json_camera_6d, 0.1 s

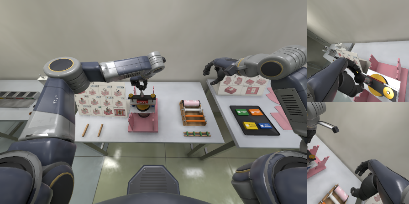R 270 -117 491, -7 40 92, -25 -90 37, 43, tips 14 18 125, 24 75 125, 6 76 125, -10 40 66, -21 39 60. L -76 -93 631, -2 63 77, 79 48 -38, 28, tips 15 -25 124, 23 -68 125, 6 -68 125, -10 -40 66, -22 -39 60. Base. Head 0 52. Camera 1509, 0 -61 -79
{"right": {"position": [0.270, -0.117, 0.491], "rotation": [-0.967, 0.200, -0.160, -0.246, -0.896, 0.370], "gripper": 0.043, "thumb": [0.014, 0.018, 0.125], "index": [0.024, 0.075, 0.125], "middle": [0.006, 0.076, 0.125], "ring": [-0.010, 0.040, 0.066], "little": [-0.021, 0.039, 0.060]}, "left": {"position": [-0.076, -0.093, 0.631], "rotation": [0.616, -0.602, 0.508, 0.788, 0.484, -0.381], "gripper": 0.028, "thumb": [0.015, -0.025, 0.124], "index": [0.023, -0.068, 0.125], "middle": [0.006, -0.068, 0.125], "ring": [-0.010, -0.040, 0.066], "little": [-0.022, -0.039, 0.060]}, "base": [0.000, 0.000, 0.000], "head": [0.000, 0.908]}

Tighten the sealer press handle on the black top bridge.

{"right": {"position": [0.270, -0.117, 0.491], "rotation": [-0.967, 0.200, -0.159, -0.246, -0.896, 0.370], "gripper": 0.043, "thumb": [0.015, 0.018, 0.125], "index": [0.024, 0.076, 0.125], "middle": [0.006, 0.076, 0.125], "ring": [-0.010, 0.040, 0.066], "little": [-0.021, 0.039, 0.060]}, "left": {"position": [-0.076, -0.093, 0.631], "rotation": [0.656, -0.580, 0.484, 0.755, 0.519, -0.401], "gripper": 0.019, "thumb": [0.015, -0.028, 0.125], "index": [0.023, -0.063, 0.125], "middle": [0.006, -0.063, 0.125], "ring": [-0.010, -0.040, 0.067], "little": [-0.021, -0.039, 0.060]}, "base": [0.000, 0.000, 0.000], "head": [-0.003, 0.906]}
